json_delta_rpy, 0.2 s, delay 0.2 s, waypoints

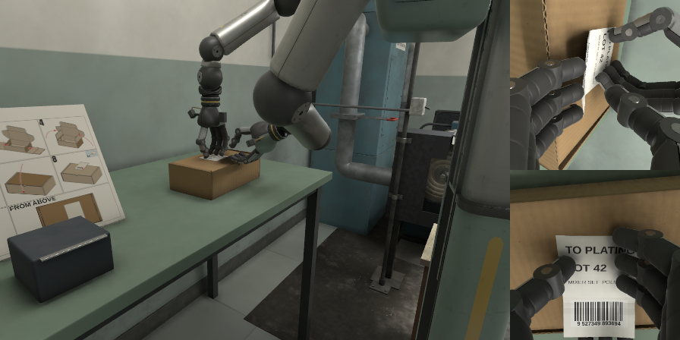R 597 -154 102, 0 0 -100, -14 -99 0, 32, tips 0 -26 145, 23 23 146, 0 24 146, -23 25 146. L 501 -144 120, 87 -14 -47, 47 -7 88, 18, tips 0 18 145, 23 -17 147, 0 -17 146, -23 -17 146. Base. Camera 75 722 336, 37 -89 -28, -92 -39 2

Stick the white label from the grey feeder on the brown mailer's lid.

{"right": {"position": {"x": -2.1, "y": -1.9, "z": -5.6}, "rotation": {"roll": -0.4, "pitch": 0.2, "yaw": -0.2}, "grip": 0.27, "thumb": {"thumb_x": 0.0, "thumb_y": -1.2, "thumb_z": 0.7}, "index": {"index_x": 0.0, "index_y": 1.6, "index_z": 0.9}, "middle": {"middle_x": 0.0, "middle_y": 0.0, "middle_z": 0.5}, "ring": {"ring_x": 0.0, "ring_y": -0.3, "ring_z": 0.0}}, "left": {"position": {"x": -3.0, "y": 0.1, "z": -0.5}, "rotation": {"roll": 0.1, "pitch": 0.0, "yaw": -0.1}, "thumb": {"thumb_x": 0.0, "thumb_y": 0.8, "thumb_z": 0.0}, "index": {"index_x": 0.0, "index_y": -0.4, "index_z": 0.1}, "middle": {"middle_x": 0.0, "middle_y": -1.0, "middle_z": -0.5}, "ring": {"ring_x": 0.0, "ring_y": 0.7, "ring_z": 0.0}}, "base": {"forward": -0.1, "left": 0.1, "turn_left": 0.0}}
